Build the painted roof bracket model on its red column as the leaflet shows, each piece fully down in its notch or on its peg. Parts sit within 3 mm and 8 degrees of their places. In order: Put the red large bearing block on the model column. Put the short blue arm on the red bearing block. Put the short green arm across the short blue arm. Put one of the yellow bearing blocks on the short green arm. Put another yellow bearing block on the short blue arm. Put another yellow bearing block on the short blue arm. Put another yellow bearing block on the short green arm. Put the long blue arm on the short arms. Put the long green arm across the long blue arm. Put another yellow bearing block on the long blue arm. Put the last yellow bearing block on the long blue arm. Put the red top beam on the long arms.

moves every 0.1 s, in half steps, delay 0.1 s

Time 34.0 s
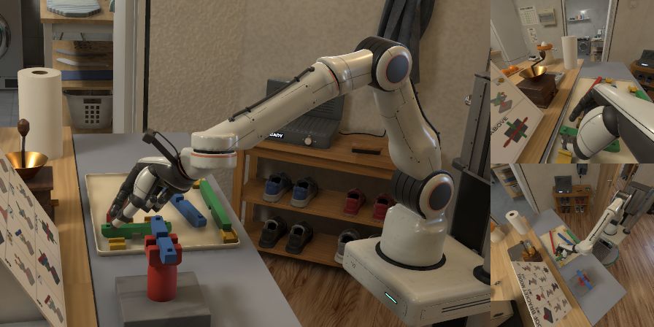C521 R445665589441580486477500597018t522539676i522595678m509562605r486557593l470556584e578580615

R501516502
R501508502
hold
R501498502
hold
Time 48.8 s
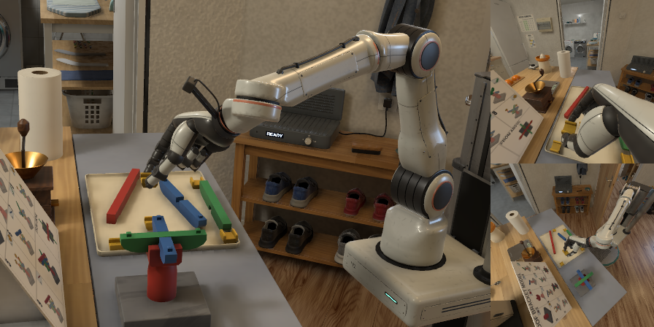C521 R465634578441579487479500598014t522542676i522590678m510564589r486560579l469559572e594573618

R560470414
R560476414500496500500
R560480414
R562482412
R560486414499496498500
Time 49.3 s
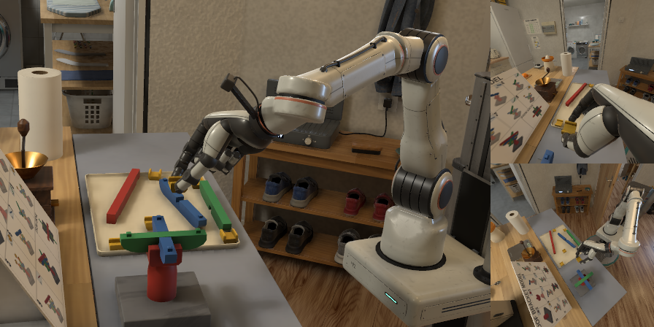C521 R484625552441579486476499597014t522542676i522590678m510564589r486560579l469559572e596575609

R559494415
R555502423
R541512443
R524522469
R509524489
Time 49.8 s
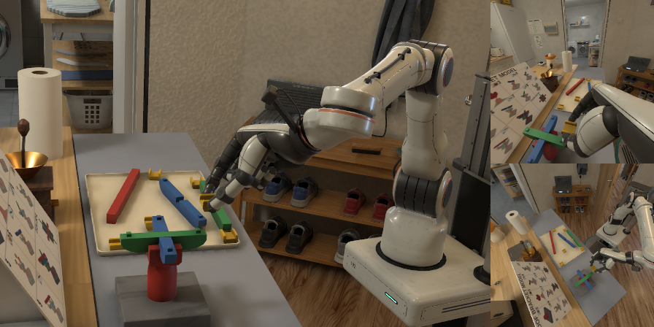C521 R497625533442580485475500597014t522542676i522590678m510564589r486560579l469559572e597578601

R502516499
R501506502
R503502503500498500500
hold
R500498503
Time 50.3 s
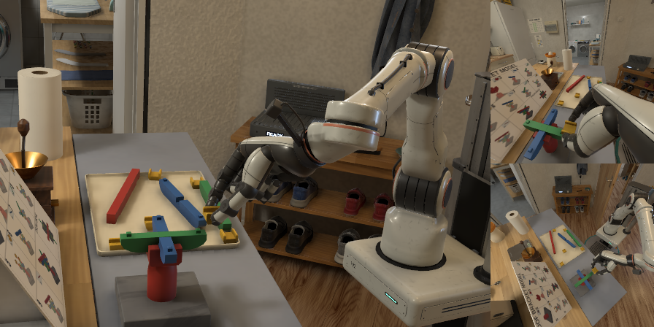C521 R498629531442580484474500597014t522542676i522590678m510564589r486560579l469559572e597578600

hold
hold
hold
hold
R490502501
R479504497
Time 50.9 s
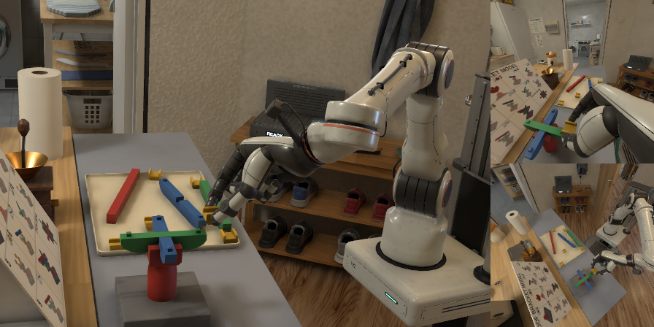C521 R497629531442580484474500597014t522542676i522590678m510564589r486560579l469559572e597579600

R472508495
R473506497
R484506500
R497504503
R503504503498500501500
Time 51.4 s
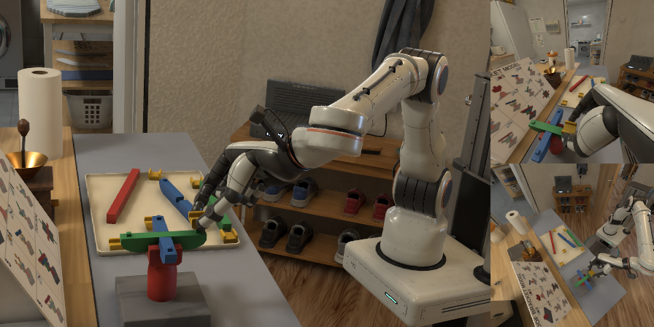C521 R491632529442580485474500597014t522542676i522590678m510564589r486560579l469559572e594581597

R503506503
R500508503
R501508504
hold
hold
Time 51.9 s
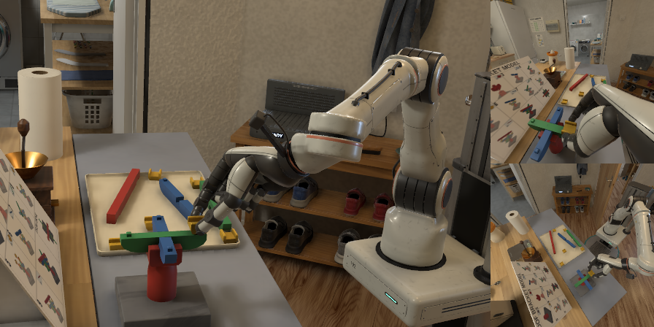C521 R491634530441580484474500597014t522542676i522590678m510564589r486560579l469559572e594581597

hold
hold
Rt500505499i501495499
Rt500499500i500499500
R500498503500500497500i500501500
Rt500498500i500502500
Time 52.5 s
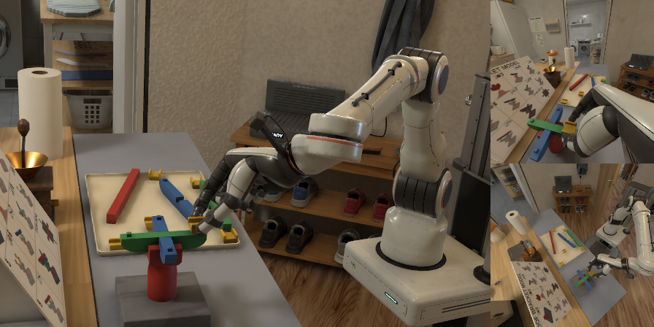C521 R492634530442580484474500597016t521540677i522591678m510564589r486560579l469559572e594581597

Rt500498500i500502500
Rt500497500i500503500
Rt500493500i500508500m500498504r500500504l501498505
R501494502m500496506r500498505l500498505
R501480502500500503500m499497511r500498510l501497508
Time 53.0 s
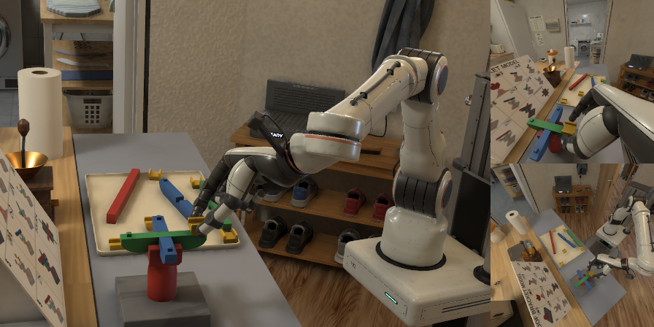C521 R491634530443580484474500597021t521537677i522595678m510563590r486560580l469559573e593581597

R500462506m499500509l501498506
R486452520m499501508l500500504
R467454542498500501500m500502505r500500503l500500502
R447476561m500500503r500500503l500500503
R436500576498500504500m500501502
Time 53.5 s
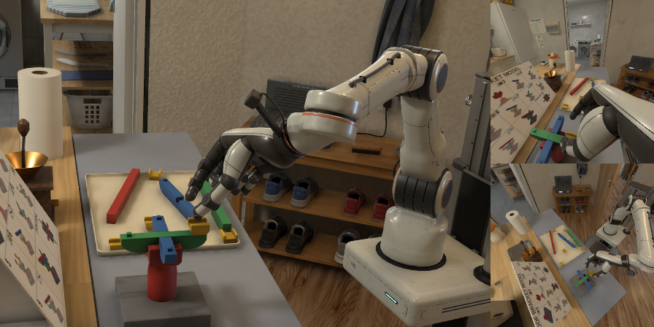C521 R486625535441579484474500597028t521532677i522601678m509561604r486558591l469556582e593579601

R430516581500500506500r500499502l501500502
R431524583500500506500
R434530580497500505500
R436536579498500507500
R439542576500502506500
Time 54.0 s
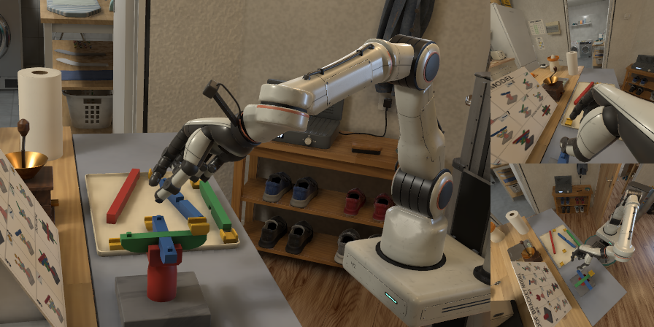C521 R467631556438577482474501596028t521532677i522601678m509562605r486557593l470556584e590576610

R442552571
R445564568498502504500
R452572560
R464578547500500503500
R478582532
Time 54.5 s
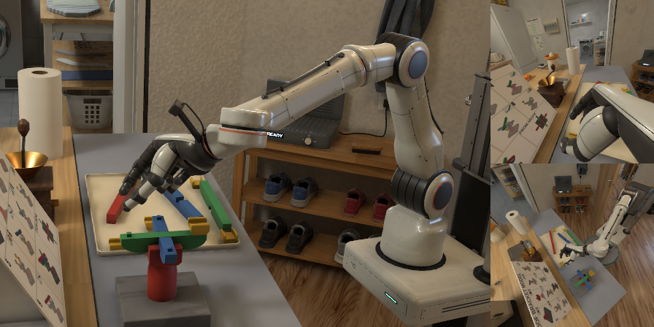C521 R453645572436575482474501597028t521532677i522601678m509562605r486557593l470556584e586577613

R492568518
R498548507
R503524500
hold
hold
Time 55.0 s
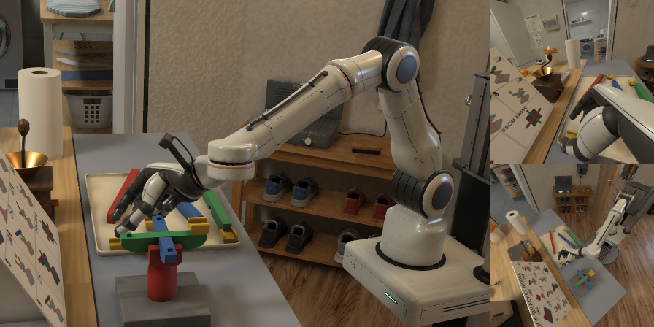C521 R449661576435574482474500597028t521532677i522601678m509562605r486557593l470556584e581579612

hold
hold
R501510504
R501522504
R501526502
R503522500
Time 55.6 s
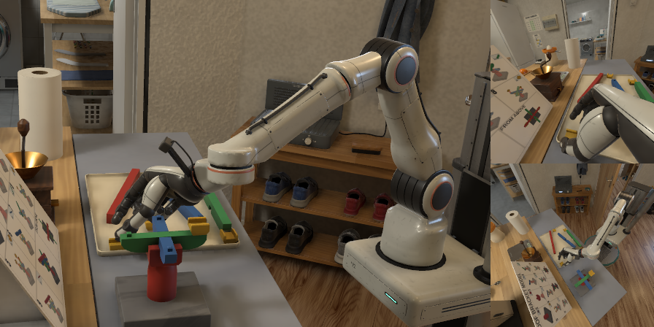C521 R449663576435574483474500597028t521532677i522601678m509562605r486557593l470556584e581580611

R501518502
R501514504
R499506511
R497498518
R497496524
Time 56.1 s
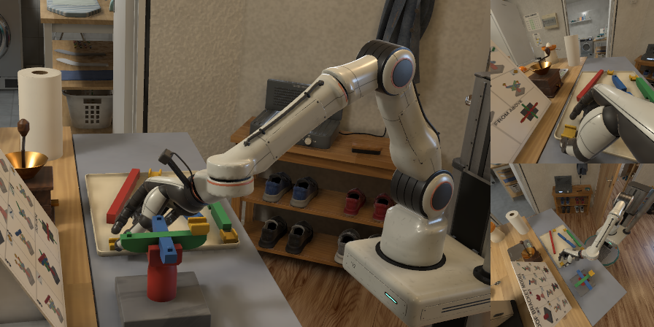C521 R449668577435574483474500597028t521532677i522601678m509562605r486557593l470556584e579581611

R497498524
R494500524
R494498524
R496498522
R497498521
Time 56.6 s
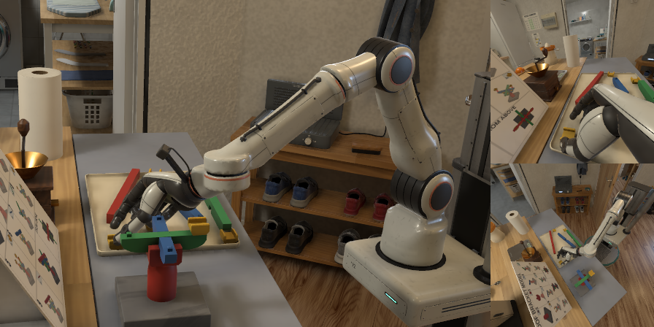C521 R447668583435574482474500597028t521532677i522601678m509562605r486557593l470556584e579580613

R497496505
R498494486
R500496484
hold
hold
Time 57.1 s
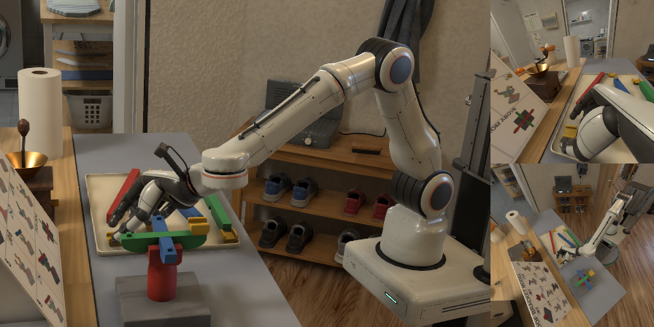C521 R446667583435574483474500597028t521532677i522601678m509562605r486557593l470556584e579580613

hold
R500498500500490500500t500502500i500498500
R499500498500484500500t500506499i500494499m500500498r500500498l500500499
R498504501498488501500t500502500i499498500m500500501r499500500l500500501
R500508500t500505499i500495499m500500499r500500499l500500499
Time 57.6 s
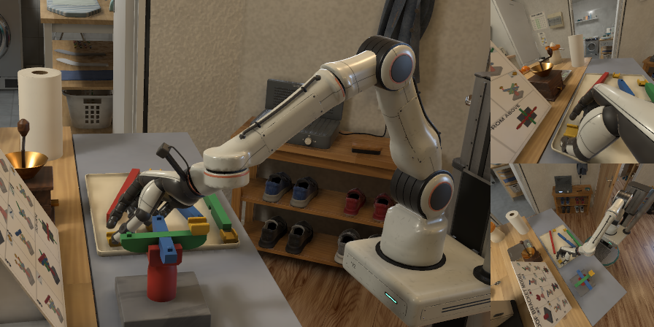C521 R446668582437574478467500594022t521536676i522597678m509562604r486557592l470556584e580579615

R503510500t500498500i499501500m500500502r500500501l500500501
R503512500i500501500r500500501
R501508502
hold
hold
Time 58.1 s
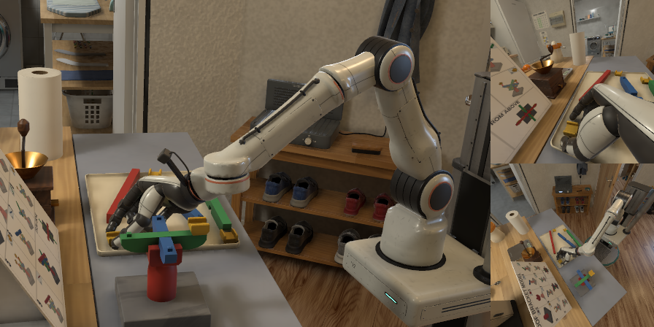C521 R446670582437574477466500594025t521534676i522599678m509562606r486557594l469556585e579580614

hold
Rt500504500i499495500
Rt500510500i500489500
Rt500511500i500489500
Rt500501500i500497499m500500499
Rt501504499i501495498m500500497r500501497l501500497
Rt501507498i501491497m500499495r500500496l501501496
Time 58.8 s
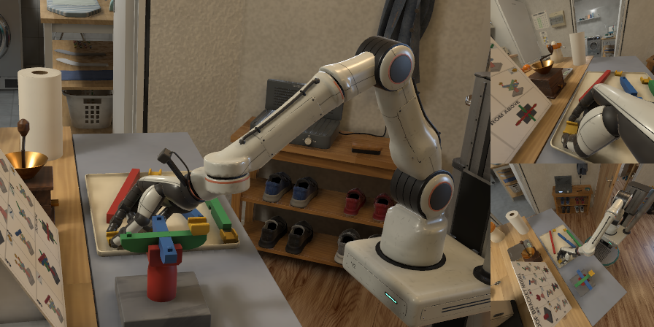C521 R446670582437574477466500594015t521540676i522591678m509562605r486557593l470556584e579580614

Rt501509498i501492498m500500495r500500496
Rt501509498m500500495r500500496l501501496
Rt501510498m500500495r500500496
Rm500500496r500501496l501501497
Rm500500496r500501496l500501497
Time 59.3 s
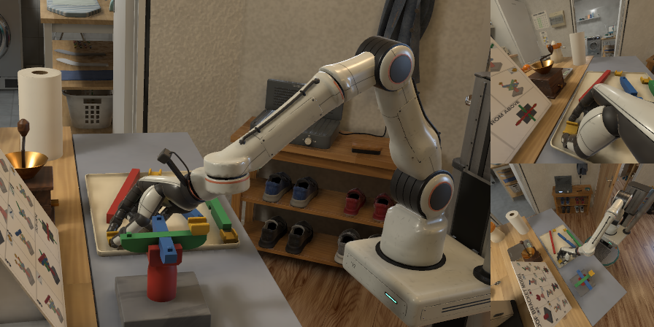C521 R446670582437574477466500594013t522541676i522590677m509562597r486557587l470557578e579580614

R501490502t501509498i501492498m500500496r500501496l500501497
R501476502
R501454502m500500496r500501496l500501497
R501434502
R506420492500496500500m500501497r499501497l500501497
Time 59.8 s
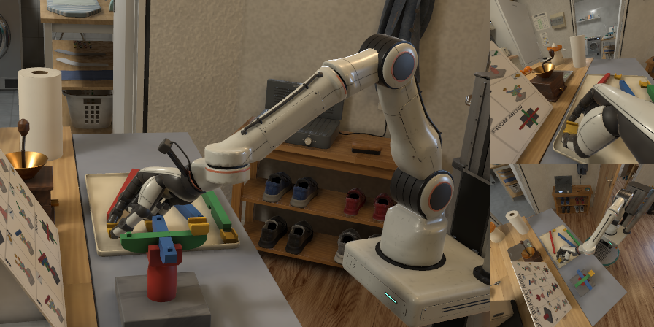C521 R446664582437574477467500594013t522542676i522590677m510562592r486558582l469559574e581578615

R512408477500492500500m500502498r499502498
R520414465500484500500
R522426455500472500500
R523442454500466500500
R523452454500464500500
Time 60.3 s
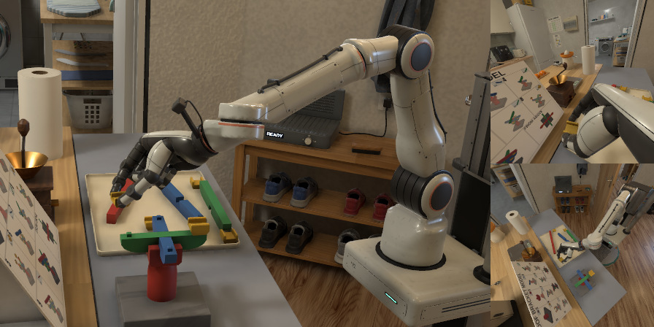C521 R451641572442574466449500586014t522542676i522590677m510564589r486560579l469560572e592573621

R525462455499462498500
R523466456499462498500
R522470458497464500500
R522474458497464500500
R520476459499462498500
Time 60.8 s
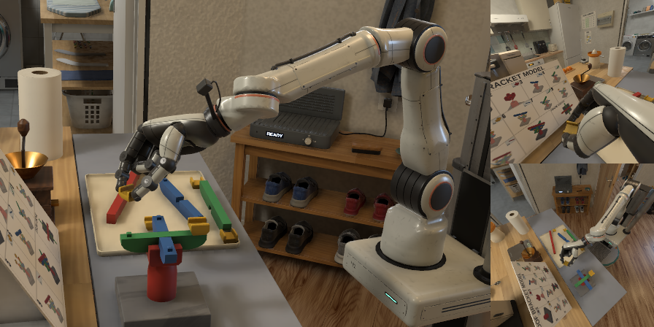C521 R458633558457575449424500564014t522542676i522590677m510564589r486560579l469560572e599570626

R521480460499464498500
R520480459497464500500
R520480456497462500500
R519482457500464500500
R519486460500464500500
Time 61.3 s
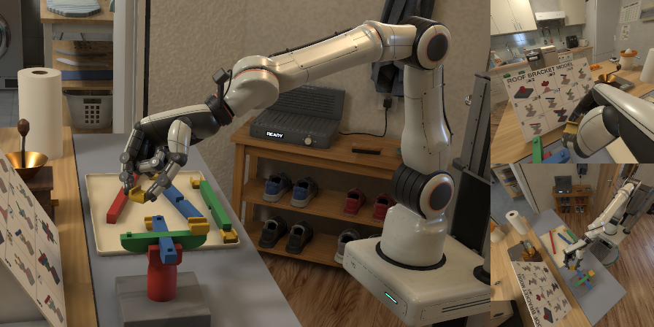C521 R464628545477575438407500535014t522542676i522590677m510564589r486560579l469560572e600570627

R519486457497464500500
R519486455497462500500
R519488455497464500500
R519490455499464498500
R520492453499464498500
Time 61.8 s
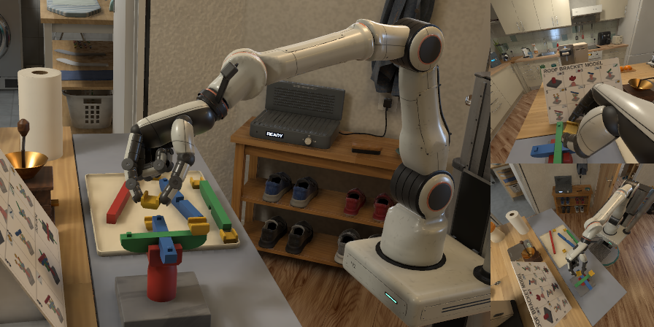C521 R470625532499576435400501503014t522542676i522590677m510564589r486560579l469560572e595571625

R522494449496462498500
R522496446496464498500
R522502449497470500500
R520512459497478500500
R513522475
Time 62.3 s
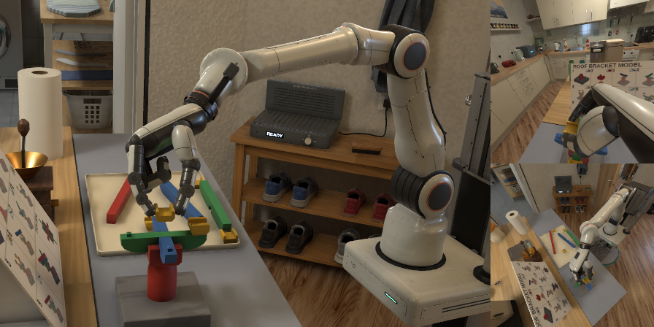C521 R477626519518576437404501474014t522542676i522590677m510564589r486560579l469560572e587575621

R506522492497498497500
R503516500
R501508502
hold
hold
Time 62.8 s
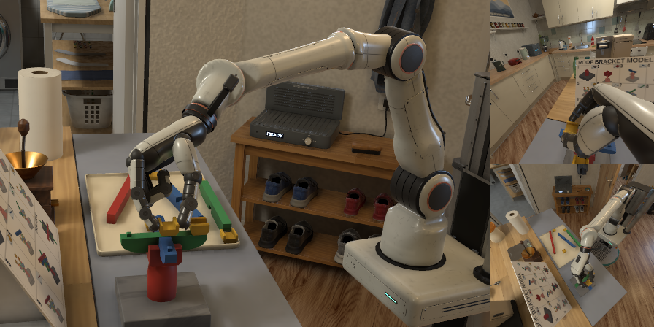C521 R478629517519575437404502473014t522542676i522590677m510564589r486560579l469560572e586575620

hold
R505502490500500503500
R507506478
R509508471
R509506474500498503500
R507504486
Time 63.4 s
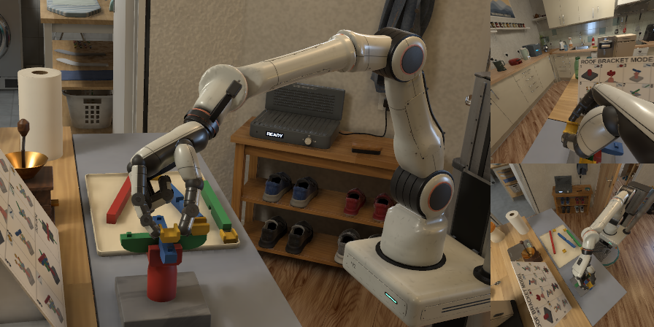C521 R479631513519575437404501473014t522542676i522590677m510564589r486560579l469560572e586576619

R503504497
R501506502
R501506502
R500508503
R501508504
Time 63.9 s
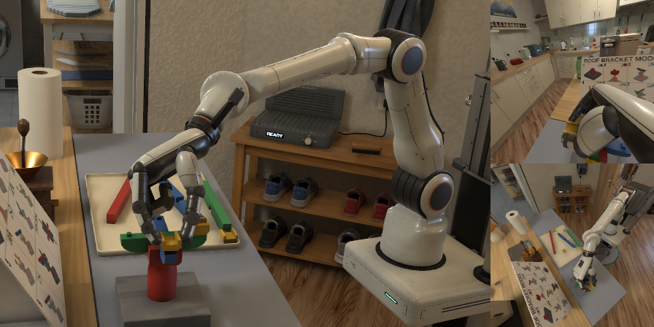C521 R479633511518575437404499472014t522542676i522590677m510564589r486560579l469560572e585576618

hold
hold
R500498503
Rt499509498i501493499r500501500
hold
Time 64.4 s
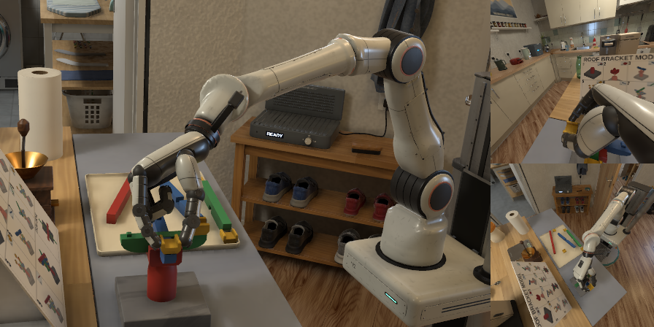C521 R479634511518575437404499472014t522542676i522590677m510564589r486560579l469560572e585576618

hold
Rt500504499i501496499
Rt501500500i500500499r500499500
Rt501499500
Rt500498500i500501500
